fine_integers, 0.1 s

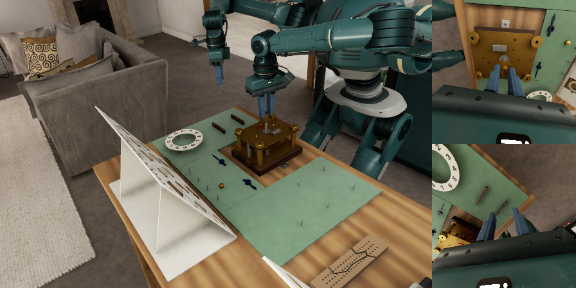R 389 -287 169, -1 0 -100, -64 -76 0, 34. L 417 -2 152, 0 0 -100, 99 -17 0, 17. Base. Camera 976 634 621, -42 -72 -56, -82 56 -10
38908,-28655,16877,-29499,10785,142,3435,41736,-173,15230,24016,20222,46,1682,0,0,0

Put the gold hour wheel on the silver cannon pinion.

38914,-28649,16877,-29499,10787,143,3435,41788,-75,14130,23992,20204,-88,26,-19,19,1
